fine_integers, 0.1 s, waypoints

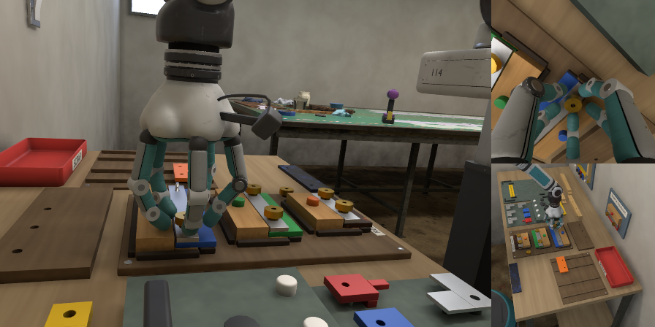R 635 149 39, 0 0 -100, 97 -22 0, 37, tips 0 -27 146, 25 -8 146, 16 22 147, -15 21 147, -25 -8 147. Base. Camera 672 543 195, -24 -94 -23, -97 23 8
63497,14869,3865,24551,19563,-21,3697,0,-2665,14634,2499,-818,14640,1596,2151,14672,-1538,2100,14671,-2527,-845,14669,0,0,0

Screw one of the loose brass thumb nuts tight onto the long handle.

63531,14863,3847,16830,26496,-34,3604,0,-2683,14716,2443,-792,14566,1595,2135,14675,-1576,2115,14586,-2612,-804,14674,-3,24,0
